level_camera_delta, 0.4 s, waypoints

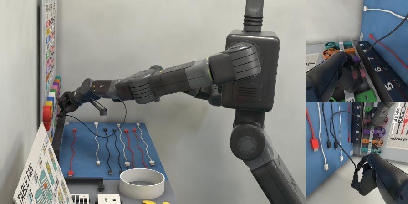R -128 476 2005, -42 64 64, -84 0 -54, 5, tips 19 33 106, 19 60 108, 6 45 63, -10 43 56, -22 42 51. L -358 496 1760, -76 64 -7, 9 0 -100, 2, tips 21 -35 106, 18 -59 108, 6 -46 62, -10 -44 56, -22 -41 51. Base. Camera 601, 1 23 97, 100 -6 0

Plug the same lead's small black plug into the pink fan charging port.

R499500500500501500495t502511494i501489494m500500500r500500500l500500500 L510505500500500500505t500502500i499497500m500500500r500500500l501500500 B500500500
